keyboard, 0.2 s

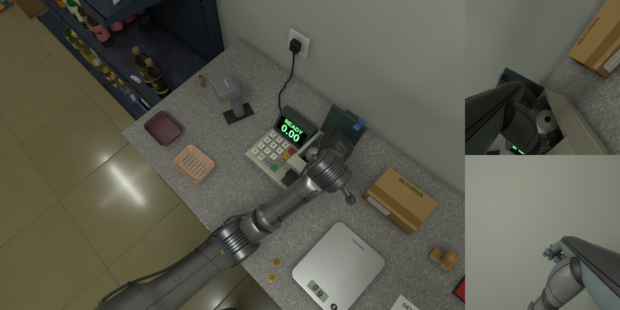R 271 242 145, -15 -14 98, 99 4 16, 114, tips 18 -13 147, 25 124 148, 5 125 149, -15 125 145, -33 123 122. L 185 863 376, -26 93 27, -73 0 -69, 27, tips 18 -25 148, 18 -86 149, 7 -54 74, -12 -51 67, -26 -50 61. Camera 960, -9 91 41, 99 10 0

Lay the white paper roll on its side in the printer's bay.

L> x14 thumb -1 20 4 index -2 -17 4
